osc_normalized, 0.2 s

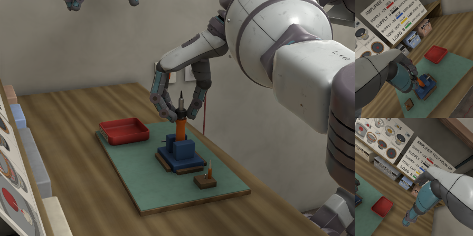R 535 -451 315, 0 0 -100, 100 0 0, 119, tips 21 -14 152, 30 130 154, 6 130 155. L 487 -205 125, 0 0 -100, -87 49 0, 17, tips 21 -39 153, 33 -76 154, 9 -78 155. Camera 963 510 451, -51 -78 -37, -84 54 2

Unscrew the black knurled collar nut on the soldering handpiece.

[0.000, 0.000, 0.000, 0.000, 0.000, 0.000, -1.00, 0.000, 0.000, 0.000, 0.000, 0.000, 0.000, 0.000, 0.000, 0.000, -0.001, 0.000, -0.002, 0.004, 0.001, -0.559, 0.52, 0.002, 0.042, 0.001, 0.000, -0.030, -0.001, 0.000, -0.029, 0.000]
